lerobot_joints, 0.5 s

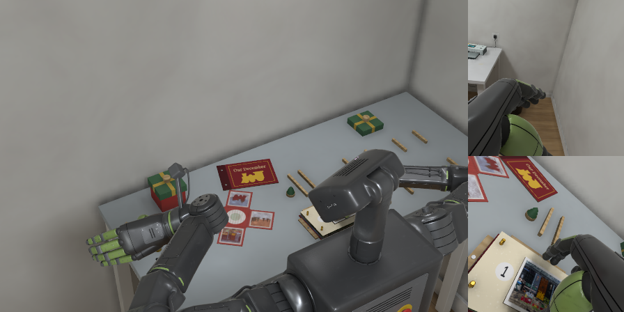R joints 54 72 -68 124 42 -64 60, 446 -288 852, 1 0 -100, 100 -1 1, 78, tips 15 0 125, 24 93 126, 7 94 125, -10 40 66, -21 40 59. L joints 20 122 18 143 -105 108 -22, 322 419 1215, 73 27 -62, 22 -96 -17, 96, tips 15 12 123, 21 -106 124, 4 -106 125, -13 -107 122, -28 -104 102. Torso joints 379. Base. Camera -654 688 2250, 67 -38 -64, -50 -87 0
{"right_j1.pos": 53.6, "right_j2.pos": 71.5, "right_j3.pos": -67.6, "right_j4.pos": 123.8, "right_j5.pos": 42.0, "right_j6.pos": -64.2, "right_j7.pos": 59.9, "right_grip.pos": 82, "right_thumb_x.pos": 14.9, "right_thumb_y.pos": 0.2, "right_thumb_z.pos": 124.6, "right_index_x.pos": 23.5, "right_index_y.pos": 93.3, "right_index_z.pos": 125.7, "right_middle_x.pos": 6.5, "right_middle_y.pos": 93.9, "right_middle_z.pos": 125.3, "right_ring_x.pos": -9.9, "right_ring_y.pos": 40.4, "right_ring_z.pos": 66.3, "right_little_x.pos": -21.4, "right_little_y.pos": 39.8, "right_little_z.pos": 58.8, "left_j1.pos": 20.1, "left_j2.pos": 122.0, "left_j3.pos": 18.4, "left_j4.pos": 142.8, "left_j5.pos": -104.6, "left_j6.pos": 108.4, "left_j7.pos": -22.3, "left_grip.pos": 100, "left_thumb_x.pos": 15.0, "left_thumb_y.pos": 12.0, "left_thumb_z.pos": 123.1, "left_index_x.pos": 21.1, "left_index_y.pos": -105.7, "left_index_z.pos": 124.2, "left_middle_x.pos": 4.0, "left_middle_y.pos": -106.2, "left_middle_z.pos": 125.3, "left_ring_x.pos": -12.6, "left_ring_y.pos": -106.9, "left_ring_z.pos": 121.5, "left_little_x.pos": -28.1, "left_little_y.pos": -104.4, "left_little_z.pos": 102.2, "t1.pos": 379.4, "forward.pos": 0.0, "left.pos": 0.0, "turn_left.pos": 0.0}

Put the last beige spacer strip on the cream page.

{"right_j1.pos": 57.7, "right_j2.pos": 72.4, "right_j3.pos": -64.5, "right_j4.pos": 125.4, "right_j5.pos": 48.4, "right_j6.pos": -68.8, "right_j7.pos": 57.1, "right_grip.pos": 82, "right_thumb_x.pos": 15.0, "right_thumb_y.pos": -0.3, "right_thumb_z.pos": 124.6, "right_index_x.pos": 23.5, "right_index_y.pos": 92.8, "right_index_z.pos": 125.6, "right_middle_x.pos": 6.5, "right_middle_y.pos": 93.8, "right_middle_z.pos": 125.2, "right_ring_x.pos": -9.9, "right_ring_y.pos": 40.4, "right_ring_z.pos": 65.9, "right_little_x.pos": -21.4, "right_little_y.pos": 38.8, "right_little_z.pos": 59.8, "left_j1.pos": 20.1, "left_j2.pos": 122.0, "left_j3.pos": 18.4, "left_j4.pos": 142.8, "left_j5.pos": -104.6, "left_j6.pos": 108.4, "left_j7.pos": -22.3, "left_grip.pos": 100, "left_thumb_x.pos": 15.0, "left_thumb_y.pos": 11.9, "left_thumb_z.pos": 123.1, "left_index_x.pos": 21.1, "left_index_y.pos": -105.6, "left_index_z.pos": 124.2, "left_middle_x.pos": 4.0, "left_middle_y.pos": -106.2, "left_middle_z.pos": 125.3, "left_ring_x.pos": -12.6, "left_ring_y.pos": -106.9, "left_ring_z.pos": 121.5, "left_little_x.pos": -28.1, "left_little_y.pos": -104.4, "left_little_z.pos": 102.2, "t1.pos": 379.4, "forward.pos": 0.0, "left.pos": -0.1, "turn_left.pos": 0.0}
